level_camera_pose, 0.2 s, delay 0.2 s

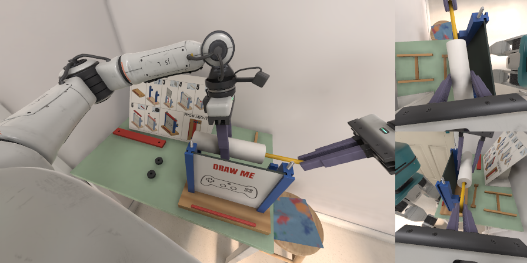R 282 332 222, -70 71 10, 27 13 95, 11. L 84 341 279, 17 97 -20, -28 -14 -95, 55. Base. Camera 544, 0 70 71, 100 0 0
R571583306430571510527513595011 L521585320517597480472486405055 B500500500

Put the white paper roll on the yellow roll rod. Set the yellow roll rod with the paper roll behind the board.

R560583309430570510527513595000 L527585318517597481472486405049
